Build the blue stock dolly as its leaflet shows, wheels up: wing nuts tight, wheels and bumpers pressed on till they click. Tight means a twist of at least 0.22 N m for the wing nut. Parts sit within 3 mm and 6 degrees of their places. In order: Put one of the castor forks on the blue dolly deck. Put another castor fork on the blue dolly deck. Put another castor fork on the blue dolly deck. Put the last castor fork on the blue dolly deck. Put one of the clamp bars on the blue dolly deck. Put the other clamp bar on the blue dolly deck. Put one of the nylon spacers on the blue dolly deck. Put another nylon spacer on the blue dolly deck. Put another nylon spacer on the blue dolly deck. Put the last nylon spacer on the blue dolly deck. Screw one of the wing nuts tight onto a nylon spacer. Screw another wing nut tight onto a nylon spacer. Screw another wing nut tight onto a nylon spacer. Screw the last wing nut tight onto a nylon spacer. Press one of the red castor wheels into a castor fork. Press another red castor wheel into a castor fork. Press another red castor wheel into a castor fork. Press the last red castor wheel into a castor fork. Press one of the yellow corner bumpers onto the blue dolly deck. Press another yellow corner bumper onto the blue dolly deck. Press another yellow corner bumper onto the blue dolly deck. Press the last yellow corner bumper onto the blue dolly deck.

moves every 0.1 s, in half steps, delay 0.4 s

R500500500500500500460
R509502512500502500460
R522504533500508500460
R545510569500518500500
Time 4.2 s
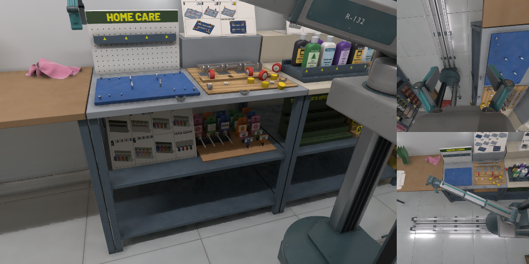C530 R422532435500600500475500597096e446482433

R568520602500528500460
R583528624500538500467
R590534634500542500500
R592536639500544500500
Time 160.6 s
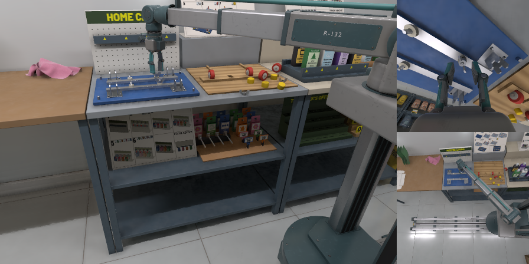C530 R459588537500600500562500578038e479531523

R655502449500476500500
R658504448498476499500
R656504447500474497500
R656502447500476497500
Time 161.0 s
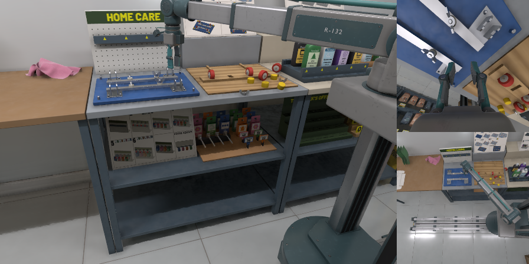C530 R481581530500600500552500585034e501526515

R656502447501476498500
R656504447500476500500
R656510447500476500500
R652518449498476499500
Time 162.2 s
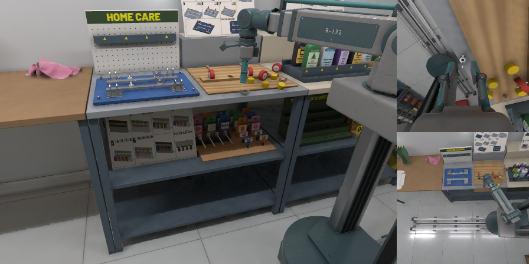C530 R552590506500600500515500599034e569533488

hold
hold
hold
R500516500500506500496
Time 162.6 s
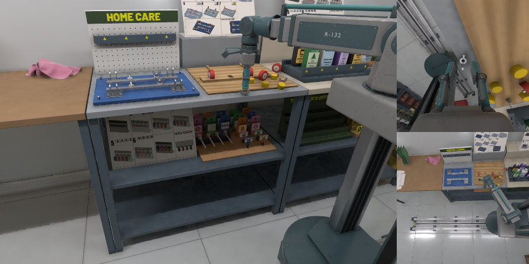C530 R554595506500600500513500599034e570537487

R499532502500514500500
R499542502500518500500
R499538502500518500500
R500528500
R500518500
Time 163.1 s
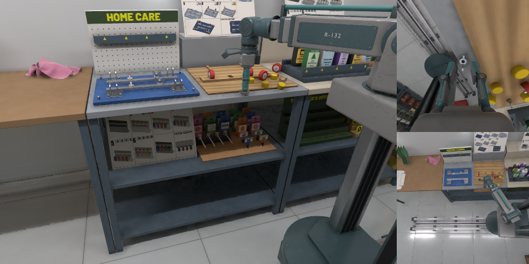C530 R554597506500600500515500599030e570538487

hold
hold
hold
R500500500500500500470
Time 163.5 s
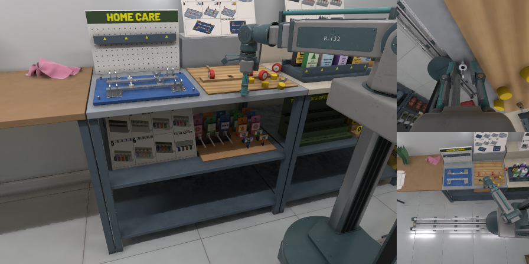C530 R553603506500600500524500597030e570543488

hold
hold
hold
hold
hold
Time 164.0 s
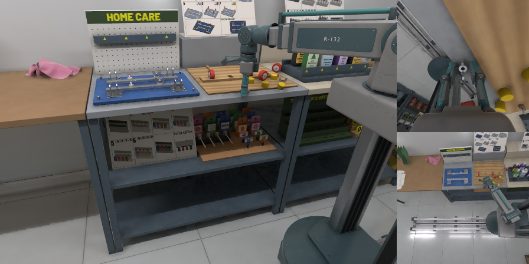C530 R553603506500600500524500597030e570544488

hold
hold
R500474500500496500500
R494446501500488500500
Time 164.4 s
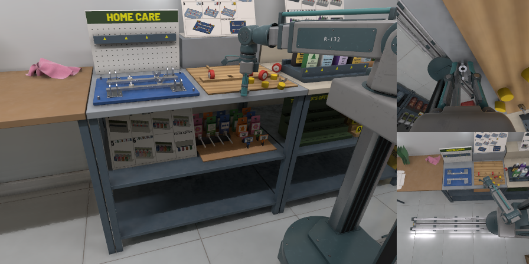C530 R553603506500600500524500597017e570544488

R474408500500470500500
R446390501500452500500
R402400502500438500500
R366428502500432500500
R344460502500430500500
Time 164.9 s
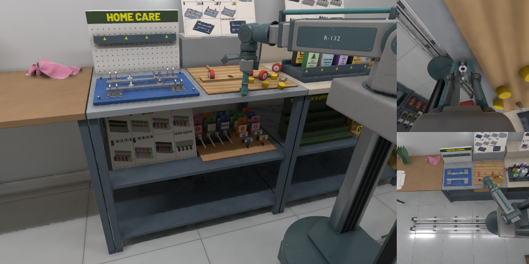C530 R553600506500600500522500598017e570541488

R331482502499430502500
R329494501499430502500
R328498499499430502500
R329500501500430500500
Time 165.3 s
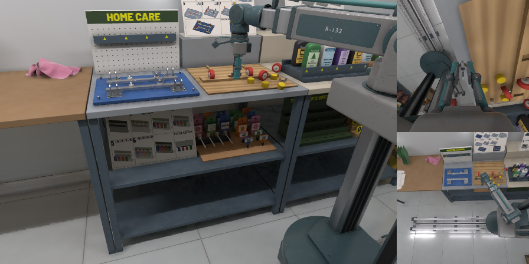C530 R540584506500600501491499600017e558528489

R329500501500430500500
R329500501499430502500
R329500501499430502500
R329500501499430502500
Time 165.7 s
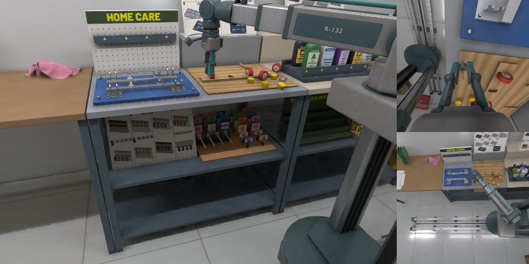C530 R512582507500600500453500588017e532526491

R329500501499430502500
R329500501500432503500
R331502502502432501500
R342508500502438501500
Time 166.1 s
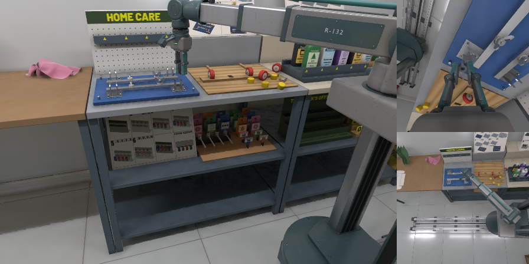C530 R484582507501600500422501562017e505526494

R358516500500444500500
R396526500499460502500
R436532501499476502500
R472528501
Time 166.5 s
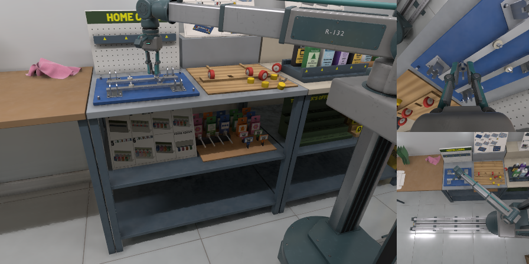C530 R455582507500600500404500527017e477526495

R490518500
hold
R500504500
hold
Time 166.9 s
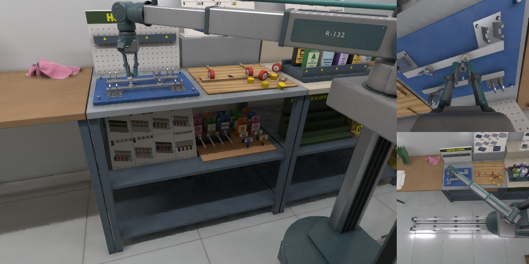C530 R436585507500600500400500501017e458529496

hold
hold
hold
R500504500
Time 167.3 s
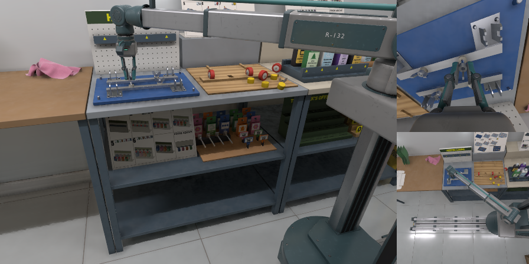C530 R434588507500600500400500499017e457531496

R500508500
R500512500
R500514500
R500514500
R500516500
R500516500
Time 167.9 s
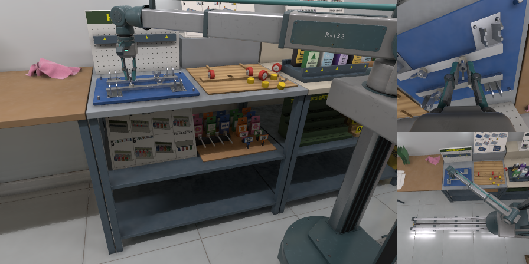C530 R435588507500600500400500499017e457532496

R500516500
R500514500
R502512501
R502518501
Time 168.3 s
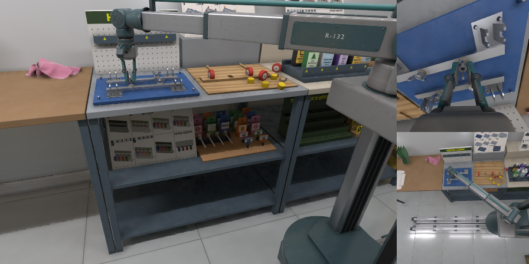C530 R434591507500600500400500499017e457534496

R500502500
hold
hold
hold
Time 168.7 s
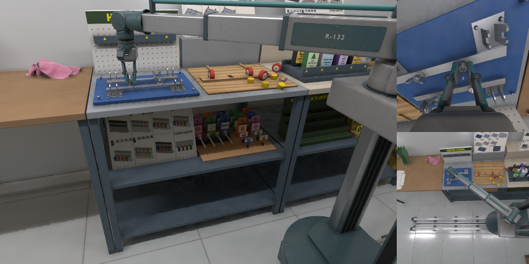C530 R434592506500600500400500499017e457535496

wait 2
R502502501501548498500
R500504500501598498500
R500504500500638500500
R500504500500652500500
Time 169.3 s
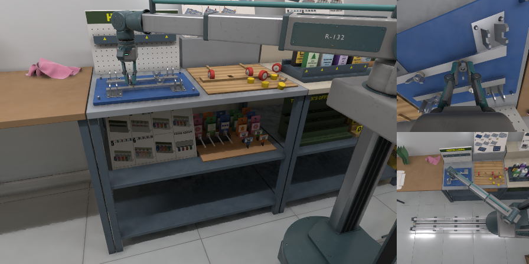C530 R434592506500600500400500499017e457535496

R500504500500656500500
R500504500500648500500
R500504500500608500500
hold
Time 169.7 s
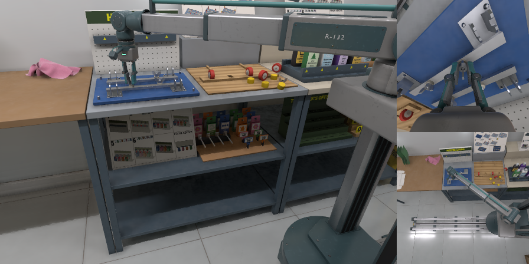C530 R434592506500600500408500540017e457535496

hold
hold
hold
hold
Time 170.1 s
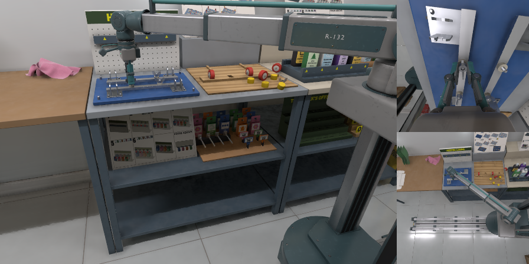C530 R434592507500600500466500594017e457535496

R500500500
hold
hold
hold
R500500500500500500514
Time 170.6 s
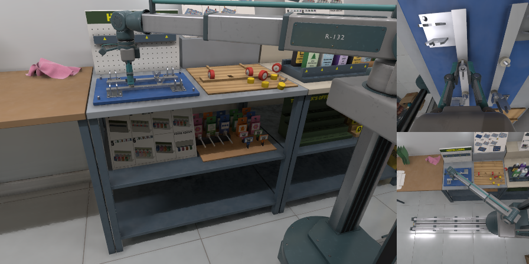C530 R434592507500600500476500597017e457535496

R500500500500500500513
hold
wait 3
R500494500
R501476498
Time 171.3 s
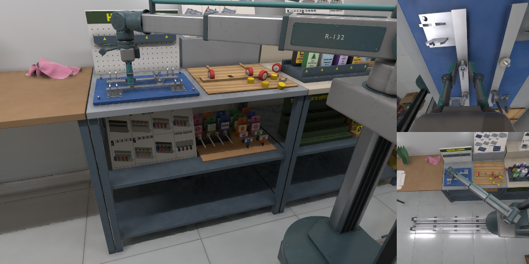C530 R434592507500600500476500597030e457535496

R499464502500502500470
R496470515
R492484529
R489496540
R491504541
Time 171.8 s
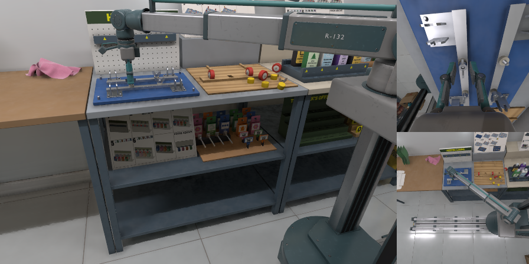C530 R434590506500600500476500597030e457534496

R490516535
R496522512
R499516502
R511510499500496500500
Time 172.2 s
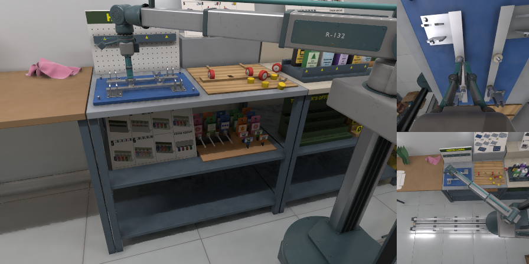C530 R434587510500600500477500597000e456531498

R532506495500486500500
R550502481500478500500
R552500462500474500500
R535500446500472500500
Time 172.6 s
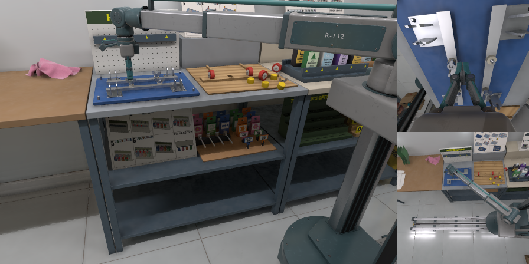C530 R433590513500600500477500597000e455533502

R505502435500470500500
R477500436500470500500
R449500452500470500500
R433500478498470499500
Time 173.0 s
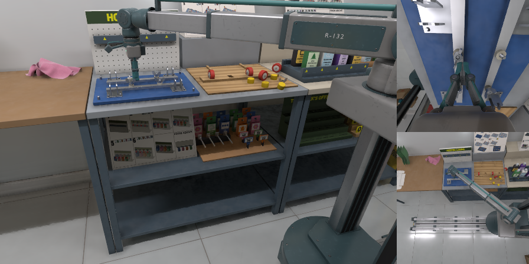C530 R440590510500600500465500594000e462533499

R431500510498470499500
R445500538500472500500
R470500561500472500500
R498500567500470500500
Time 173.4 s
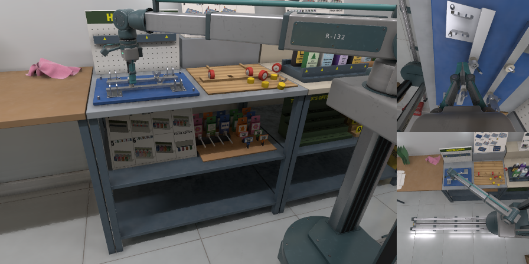C530 R436590500500600500450499586000e461534491

R530500562500470500500
R555500543500470500500
R569500519502472501500
R567500486500472500500
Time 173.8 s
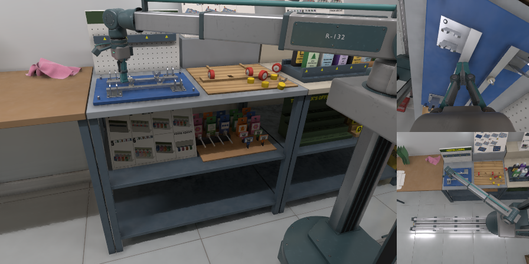C530 R428590506500600500436500577000e451534494

R550500456500472500500
R527500437500470500500
R493500431500470500500
R466500440500470500500
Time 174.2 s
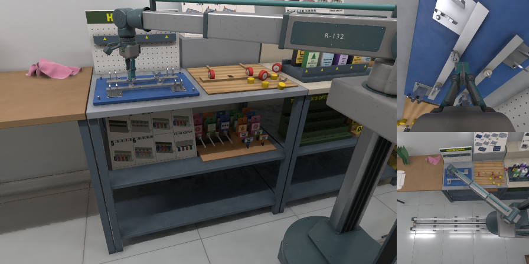C530 R436590512500600500424500565000e457534501

R442500460500470500500
R433500488500470500500
R437500522500470500500
R453500547500470500500
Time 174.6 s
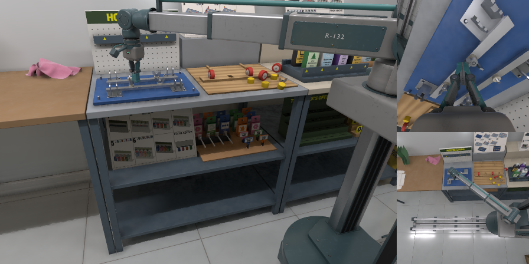C530 R440590503500600500414500551000e463534494

R481500566500472500500
R511500567500472500500
R540500557500472500500
R558500536500470500500
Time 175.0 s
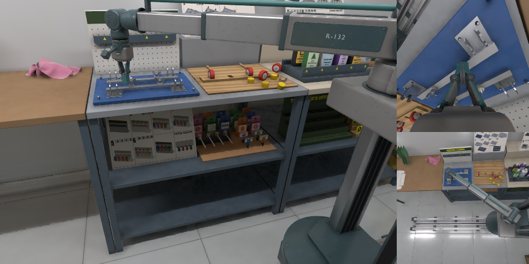C530 R430590502500600500406500535000e454534491

R567500502500470500500
R562500473500470500500
R542500447500472500500
R515500433500470500500
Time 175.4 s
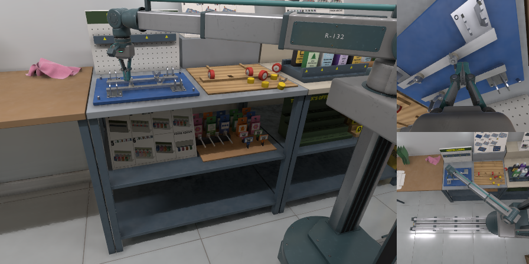C530 R431590512500600500402500520000e453533500

R485500432500470500500
R459500445500470500500
R440500473500472500500
R433502504498472499500
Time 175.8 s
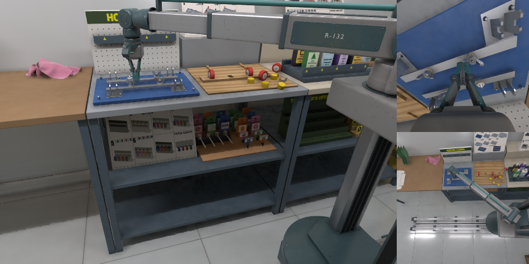C530 R440590508500600500400500503000e463534498

R440500534500470500500
R461500556500470500500
R491500569499470502500
R519500566500470500500
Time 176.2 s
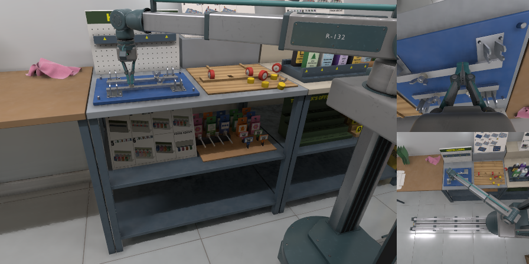C530 R434590500500600500401500486000e459534490

R546500549500470500500
R562500521500472500500
R567500489500472500500
R557500460500472500500
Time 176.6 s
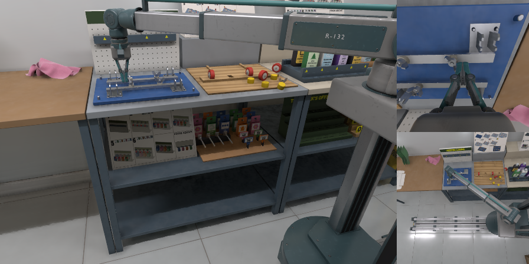C530 R428590508500600500405500469000e451534496

R534500438500470500500
R507500429500470500500
R475500437500470500500
R449500458500470500500
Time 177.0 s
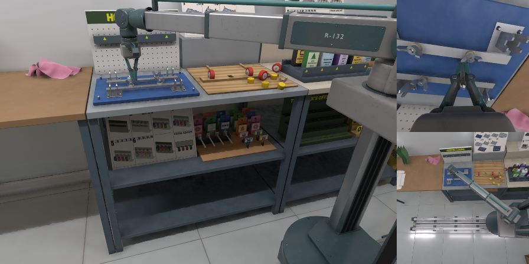C530 R438590512500600500411500454000e459534501

R434500487500470500500
R434500517500470500500
R447500545500472500500
R464496556500476500500
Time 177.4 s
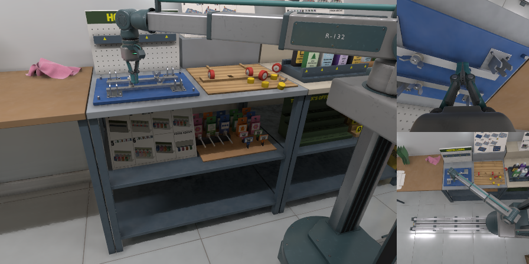C530 R439590501500600500421500439000e462534492

R481488544500484500500
R500480520500492500540
R522482502500496500540
R536488493500498500540
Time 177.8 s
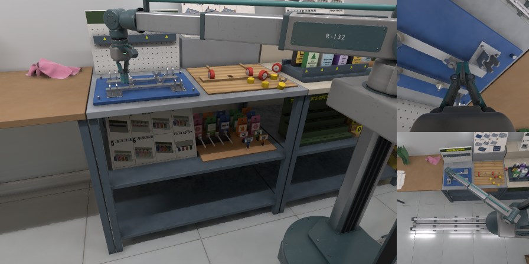C530 R429590504500600500432500427000e452534492

R540496491500500500540
R535500492500500500540
R521504496
R510506497
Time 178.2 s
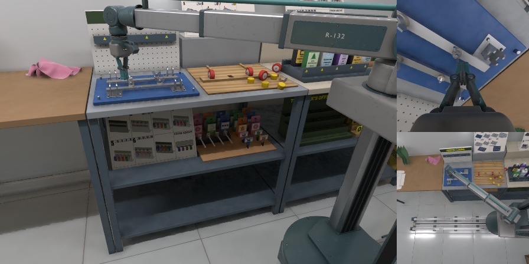C530 R429588507500600500436500423002e451531497

R503504500
hold
hold
R502512501
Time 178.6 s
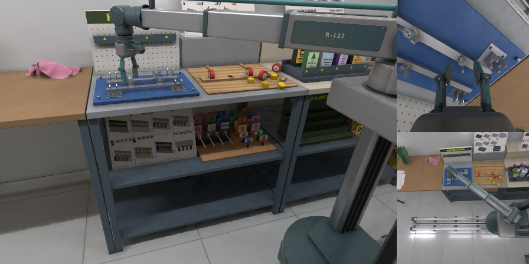C530 R434588506500600500436500423046e457531496

R502522501500502500500
R503530502
R502528501
R502520501
hold
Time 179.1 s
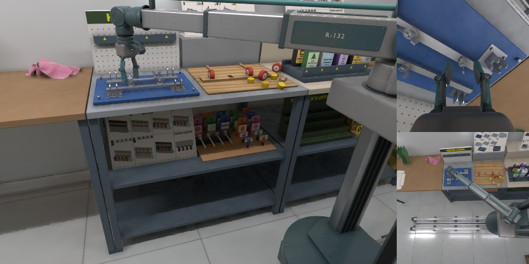C530 R434589506500600500436500423046e457532496

hold
R500500500500500500460
R500500500500500500460
R500500500500500500460
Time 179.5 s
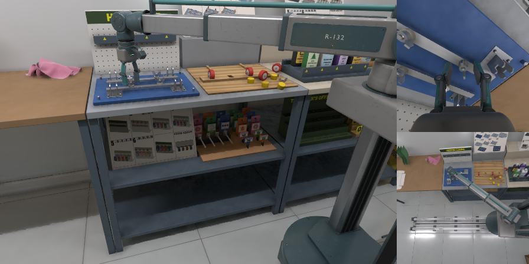C530 R435593506500600500436500423046e457536496

hold
R500500500500500500461
hold
hold
